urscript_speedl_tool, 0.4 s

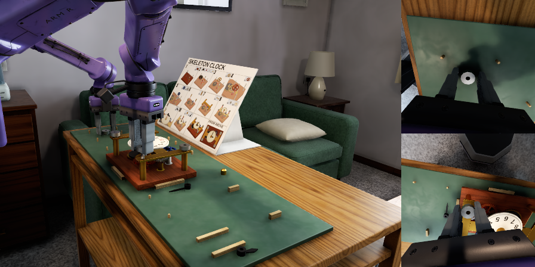R -130 270 754, 0 100 0, -80 0 60, 27. L -329 359 1161, 0 100 0, 89 0 45, 40. Base. Camera 1179, 1 30 95, 100 -3 0

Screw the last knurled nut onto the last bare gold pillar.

speedl(in_tool([0.000, 0.000, 0.015, 0.00, 0.00, 0.00]), a=5) # right
rq_move(254) # right
speedl(in_tool([0.000, 0.000, 0.000, 0.00, 0.00, 0.00]), a=5) # left
rq_move(148) # left
set_base([0.000, 0.000, 0.000])
